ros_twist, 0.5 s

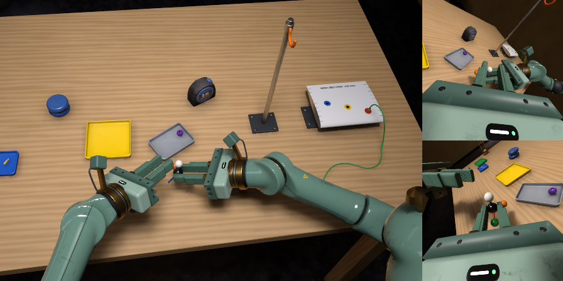R 516 285 67, 24 91 -34, 93 -32 -20, 21. L 502 325 134, 70 -68 -22, -58 -72 39, 23. Camera 18 312 962, 54 -9 -83, -8 -99 6

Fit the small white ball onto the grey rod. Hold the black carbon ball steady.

right_twist: {linear: {x: 0.011, y: 0.084, z: -0.065}, angular: {x: -0.27, y: -0.48, z: 0.09}}
right_gripper: {position: 0.000}
left_twist: {linear: {x: -0.024, y: 0.080, z: 0.059}, angular: {x: 0.00, y: -0.01, z: 0.00}}
left_gripper: {position: 0.060}
